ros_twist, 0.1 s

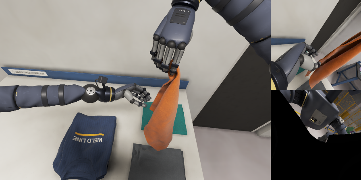R 403 -64 1388, -5 1 -100, -94 35 5, 0, tips 17 44 122, 21 58 125, 4 54 122, -13 53 122, -28 55 109. L 441 -5 1178, -34 -86 -38, -93 37 0, 25, tips 15 -28 124, 21 -68 125, 4 -68 125, -12 -66 122, -27 -68 110. Base. Head 6 49. Camera 128 8 1601, 66 7 -75, 10 -100 0

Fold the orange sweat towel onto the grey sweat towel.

right_twist: {linear: {x: 0.000, y: 0.000, z: 0.000}, angular: {x: 0.00, y: 0.00, z: 0.00}}
right_gripper: {position: 0.000}
right_thumb: {thumb_x: 0.000, thumb_y: 0.000, thumb_z: 0.000}
right_index: {index_x: 0.000, index_y: 0.000, index_z: 0.000}
right_middle: {middle_x: 0.000, middle_y: 0.000, middle_z: 0.000}
right_ring: {ring_x: 0.000, ring_y: 0.000, ring_z: 0.000}
right_little: {little_x: 0.000, little_y: 0.000, little_z: 0.000}
left_twist: {linear: {x: -0.006, y: -0.055, z: -0.029}, angular: {x: 0.00, y: 0.00, z: 0.00}}
left_gripper: {position: 0.022}
left_thumb: {thumb_x: 0.000, thumb_y: 0.000, thumb_z: 0.000}
left_index: {index_x: -0.002, index_y: -0.016, index_z: 0.000}
left_middle: {middle_x: 0.010, middle_y: -0.029, middle_z: 0.000}
left_ring: {ring_x: 0.000, ring_y: 0.000, ring_z: 0.000}
left_little: {little_x: 0.000, little_y: 0.000, little_z: 0.000}
cmd_vel: {linear: {x: 0.000, y: 0.000}, angular: {z: 0.00}}
head: {pan: 0.00, tilt: 0.00}
